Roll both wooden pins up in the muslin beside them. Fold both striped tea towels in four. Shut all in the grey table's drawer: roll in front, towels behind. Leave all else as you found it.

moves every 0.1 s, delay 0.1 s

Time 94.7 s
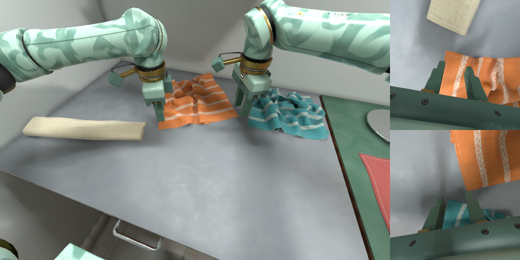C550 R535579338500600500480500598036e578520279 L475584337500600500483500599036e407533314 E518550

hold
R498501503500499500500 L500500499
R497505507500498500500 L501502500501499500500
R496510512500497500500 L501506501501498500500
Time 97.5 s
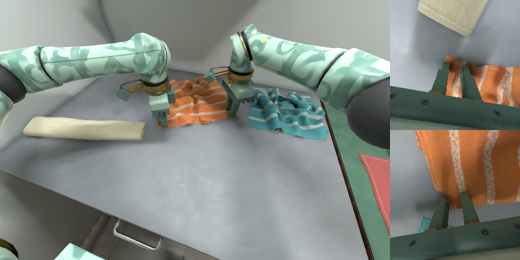C550 R532593350500600500471500596023e562532284 L476594338500600500478500597022e407539314 E518550

hold
R500502499500500500497 L500502500500500500497
hold
R500502500499500500497 L499502500500500500497
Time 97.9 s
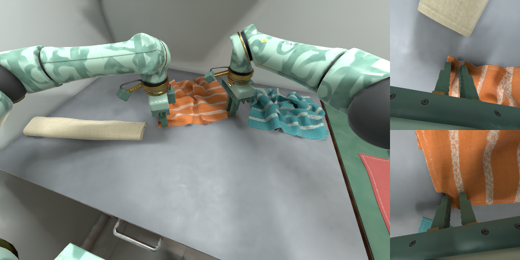C550 R532593350500600501471499596017e563531284 L476594338500600501478500597016e407539314 E518550

hold
R500502499500500500497 L500502499500500500497
R500502499
R500502499500500500497 L500502500500500500497
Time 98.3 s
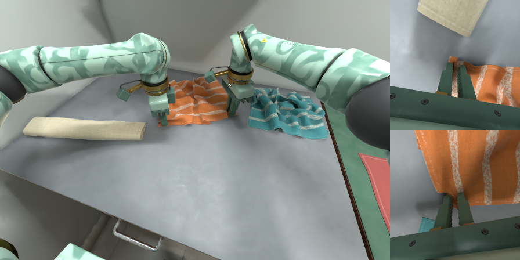C550 R532593350500600500471500596012e563531284 L476594338501600501478499597011e407539314 E518550

hold
R500502500499500500497 L500502500499500500497
hold
hold
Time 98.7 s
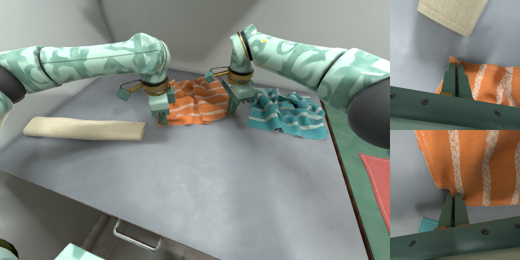C550 R532593350500600500471500596003e563531284 L476594338501600500478500597003e407539314 E518550

hold
hold
L500502499500500500507
hold
hold
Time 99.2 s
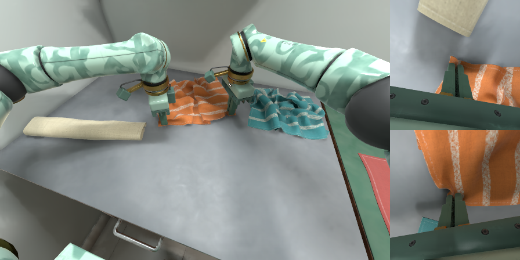C550 R532593350500600500471500596003e562532284 L476594338501600500478500598003e407539314 E518550

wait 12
R499496497500501500500 L499496500500501500490
R499489494500502500500 L499489499500503500500
R500479489500504500500 L499479499500505500500
R500471485500506500500 L499472499500506500500
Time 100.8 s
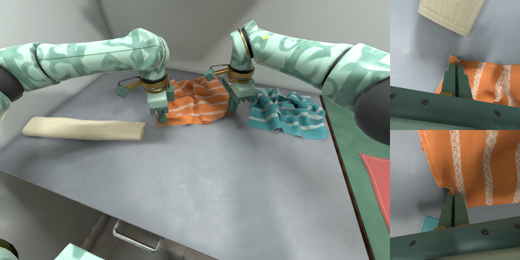C550 R532590348500600500473500596003e564530283 L476591337501600500480500598003e407538314 E518550

R499470483500507500500 L498470499500506500500
R499471482500507500500 L498471499500507500500
R499474480500507500500 L497474498501508501500
R499475478501508500500 L495476497502508501500
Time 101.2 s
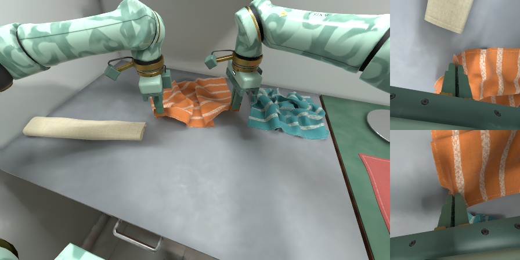C550 R531579341500600500483500599003e571521281 L475579337501600500490500599003e406532313 E518550

R499476474502510500500 L492477494502508500500
R499476471503511500500 L490476493503509499500
R498476468504512499500 L489476491505511500500
R498476466505512499500 L488477489505511500500
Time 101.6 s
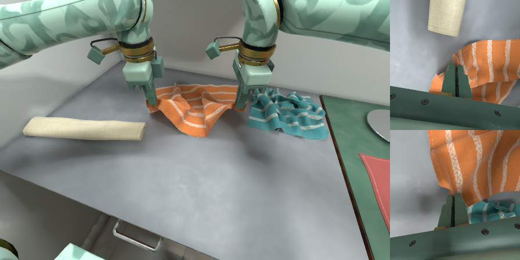C550 R531569330501600505497495600003e581513277 L472570335502600505502495600003e403527311 E518550

R498476465506513499500 L486477489505511500500
R499478465506513500500 L486478489506511499500
R499480467505512500500 L487480489506510499500
R499481469504511499500 L488482489505509500500
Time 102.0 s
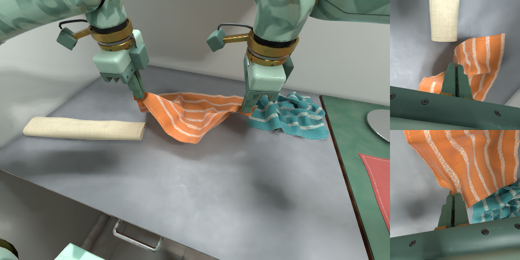C550 R530559316503599513515486598002e589506270 L466560331504599513518486597003e397524307 E518550

R499484473504510499500 L489484490504508500500
R499487477504508499500 L490487492504507499500
R499491484503506500500 L493491494503505500500
R499493490501504500500 L496494496502503500500
